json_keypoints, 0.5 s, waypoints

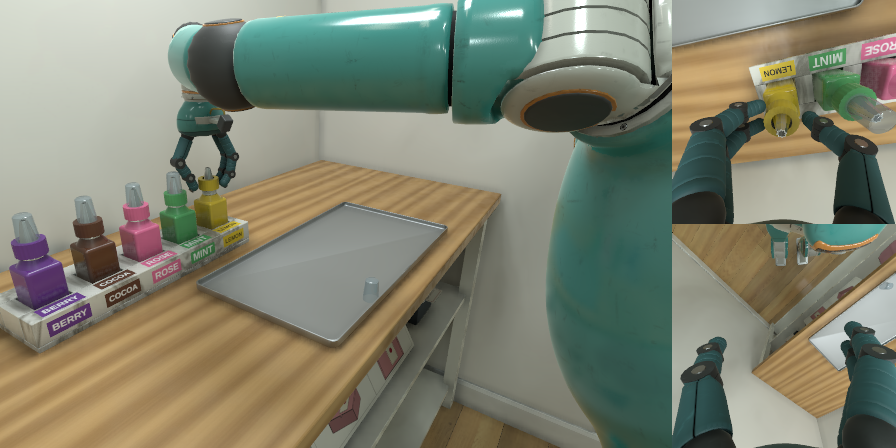R 294 -84 1161, 0 0 -100, 0 100 0, 126, tips 0 -75 146, 12 74 147, -12 74 147. L 549 516 930, 0 0 -100, -46 89 0, 39, tips 0 29 145, 12 -28 147, -12 -27 146. Base. Camera -246 528 1170, 87 -30 -39, -31 -95 3
{"right": {"points": [293.8, -83.9, 1280.9, 293.4, -156.8, 1160.9, 293.6, -10.7, 1161.0], "thumb": [0.0, -74.9, 145.6], "index": [11.5, 73.6, 146.7], "middle": [-11.5, 73.6, 146.7]}, "left": {"points": [548.9, 515.8, 1050.1, 535.1, 542.4, 930.3, 562.2, 489.8, 930.0], "thumb": [0.0, 28.7, 145.3], "index": [11.5, -27.8, 146.6], "middle": [-11.5, -27.5, 146.3]}, "base": [0.0, 0.0, 0.000]}

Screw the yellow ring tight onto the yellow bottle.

{"right": {"points": [293.9, -83.9, 1280.8, 293.5, -156.8, 1160.8, 293.7, -10.7, 1160.9]}, "left": {"points": [548.9, 515.7, 1050.5, 532.6, 536.5, 930.6, 564.6, 495.6, 930.4], "thumb": [0.0, 24.7, 145.3], "index": [11.5, -23.3, 146.7], "middle": [-11.5, -23.5, 146.3]}}
